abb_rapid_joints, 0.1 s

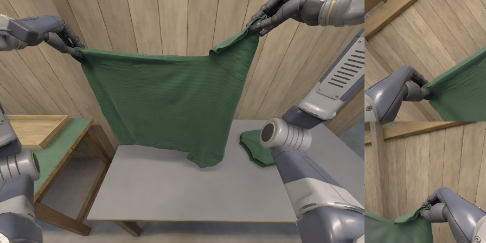R joints 15 86 10 85 47 -102 24, 554 -186 757, 36 70 -61, 86 0 51, 0, tips 15 42 125, 21 52 126, 3 50 127, -12 47 122, -28 49 109. L joints 45 81 -17 94 55 -88 6, 561 309 693, 60 -11 -79, -78 15 -61, 0, tips 16 -43 124, 22 -53 126, 6 -49 127, -12 -47 122, -28 -48 109. Torso joints 746. Base. Head 0 42. Camera 119 1 814, 74 0 -67, 0 -100 0
T_ROB_R: MoveAbsJ [14.8,85.7,10.4,85.1,46.6,-102.1,24.1], vmax, fine, tool0;
T_ROB_R: g_MoveTo 0.0;
T_ROB_R: Set_thumb [15.4,42.3,124.8];
T_ROB_R: Set_index [21.5,51.9,125.7];
T_ROB_R: Set_middle [2.9,49.6,127.0];
T_ROB_R: Set_ring [-12.2,47.2,121.8];
T_ROB_R: Set_little [-27.9,49.1,109.3];
T_ROB_L: MoveAbsJ [45.3,80.8,-17.1,94.3,54.7,-88.3,5.7], vmax, fine, tool0;
T_ROB_L: g_MoveTo 0.0;
T_ROB_L: Set_thumb [15.6,-43.0,124.3];
T_ROB_L: Set_index [21.9,-53.3,126.4];
T_ROB_L: Set_middle [5.7,-49.2,126.6];
T_ROB_L: Set_ring [-12.3,-47.0,121.9];
T_ROB_L: Set_little [-28.0,-48.4,109.4];
Set_torso [746.4];
Set_base [0.0,0.0,0.0];
Set_head [0.1,42.1];

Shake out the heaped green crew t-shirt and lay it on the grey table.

T_ROB_R: MoveAbsJ [14.8,85.8,10.5,85.3,46.7,-102.3,24.2], vmax, fine, tool0;
T_ROB_R: Set_thumb [20.6,81.0,102.9];
T_ROB_R: Set_index [19.0,30.6,115.0];
T_ROB_R: Set_middle [5.4,35.7,119.0];
T_ROB_R: Set_ring [-12.2,48.0,121.8];
T_ROB_R: Set_little [-27.9,49.8,109.3];
T_ROB_L: MoveAbsJ [45.4,80.9,-17.0,94.5,54.8,-88.4,5.8], vmax, fine, tool0;
T_ROB_L: Set_thumb [20.1,-80.0,103.6];
T_ROB_L: Set_index [19.0,-29.9,115.2];
T_ROB_L: Set_middle [4.9,-35.8,119.5];
Set_base [-2.8,0.2,0.0];
